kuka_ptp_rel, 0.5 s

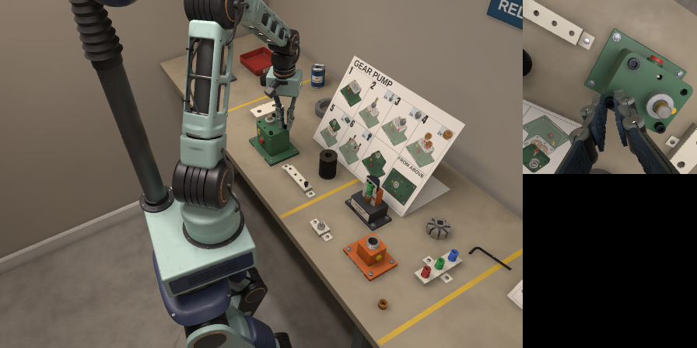R joints -52 24 -11 109 7 47 -14, 359 317 980, 0 1 -100, -79 62 1, 11. Torso joints 383. Base. Camera -48 -648 1805, 22 67 -71, 93 -37 -6

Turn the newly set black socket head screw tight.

PTP_REL {A1 -11.18, A2 1.44, A3 -13.78, A4 -0.02, A5 7.93, A6 0.99, A7 54.69}
GRIP(0.0)
SET_torso({t1 -1.2})
